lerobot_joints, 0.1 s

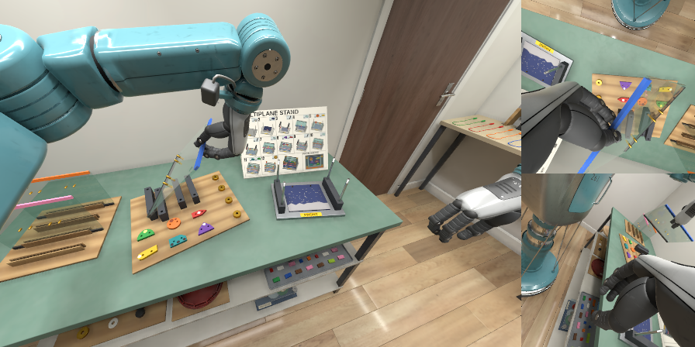R joints 84 82 -69 102 125 -87 -71, 383 -369 231, 0 0 -100, -3 100 0, 26, tips 16 26 125, 24 67 126, 6 68 126. L joints 120 14 -94 86 90 -114 -28, 483 156 353, 20 89 -41, -10 44 89, 0, tips 15 -38 125, 23 -53 125, 6 -53 125. Torso joints 311. Base. Head 4 39. Camera 152 6 557, 77 6 -63, 7 -100 0
{"right_j1.pos": 84.5, "right_j2.pos": 82.1, "right_j3.pos": -69.2, "right_j4.pos": 101.6, "right_j5.pos": 125.1, "right_j6.pos": -86.7, "right_j7.pos": -70.9, "right_grip.pos": 28, "right_thumb_x.pos": 15.5, "right_thumb_y.pos": 25.9, "right_thumb_z.pos": 124.6, "right_index_x.pos": 23.8, "right_index_y.pos": 67.0, "right_index_z.pos": 125.6, "right_middle_x.pos": 6.0, "right_middle_y.pos": 67.7, "right_middle_z.pos": 125.8, "left_j1.pos": 119.8, "left_j2.pos": 13.6, "left_j3.pos": -93.9, "left_j4.pos": 86.4, "left_j5.pos": 90.1, "left_j6.pos": -114.0, "left_j7.pos": -28.1, "left_grip.pos": 0, "left_thumb_x.pos": 14.9, "left_thumb_y.pos": -37.6, "left_thumb_z.pos": 124.5, "left_index_x.pos": 23.2, "left_index_y.pos": -53.1, "left_index_z.pos": 124.9, "left_middle_x.pos": 5.8, "left_middle_y.pos": -52.6, "left_middle_z.pos": 125.3, "t1.pos": 311.2, "forward.pos": 0.0, "left.pos": 0.0, "turn_left.pos": 0.0, "pan.pos": 4.1, "tilt.pos": 39.4}

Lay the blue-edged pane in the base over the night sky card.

{"right_j1.pos": 84.4, "right_j2.pos": 82.2, "right_j3.pos": -69.2, "right_j4.pos": 101.6, "right_j5.pos": 125.1, "right_j6.pos": -86.6, "right_j7.pos": -71.0, "right_grip.pos": 28, "right_thumb_x.pos": 15.6, "right_thumb_y.pos": 25.9, "right_thumb_z.pos": 124.6, "right_index_x.pos": 23.7, "right_index_y.pos": 66.9, "right_index_z.pos": 125.5, "right_middle_x.pos": 6.0, "right_middle_y.pos": 67.6, "right_middle_z.pos": 125.8, "left_j1.pos": 121.2, "left_j2.pos": 11.2, "left_j3.pos": -96.5, "left_j4.pos": 89.0, "left_j5.pos": 89.9, "left_j6.pos": -115.3, "left_j7.pos": -32.2, "left_grip.pos": 0, "left_thumb_x.pos": 15.9, "left_thumb_y.pos": -58.7, "left_thumb_z.pos": 116.5, "left_index_x.pos": 21.9, "left_index_y.pos": -45.2, "left_index_z.pos": 121.9, "left_middle_x.pos": 5.2, "left_middle_y.pos": -42.9, "left_middle_z.pos": 120.3, "t1.pos": 311.7, "forward.pos": 0.2, "left.pos": -0.1, "turn_left.pos": 0.0, "pan.pos": 4.2, "tilt.pos": 39.4}
